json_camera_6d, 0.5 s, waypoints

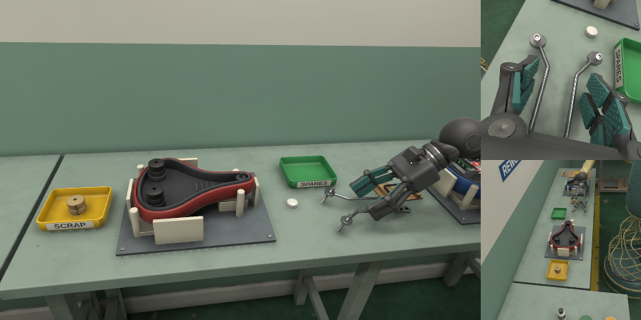R 289 89 739, -77 59 25, -16 -56 82, 66. Camera 511, 5 -83 -56
{"arm": {"position": [0.289, 0.089, 0.739], "rotation": [-0.617, -0.591, -0.520, -0.157, -0.555, 0.817], "gripper": 0.066}}

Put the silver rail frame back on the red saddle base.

{"arm": {"position": [0.285, 0.097, 0.745], "rotation": [-0.617, -0.591, -0.520, -0.156, -0.556, 0.816], "gripper": 0.066}}
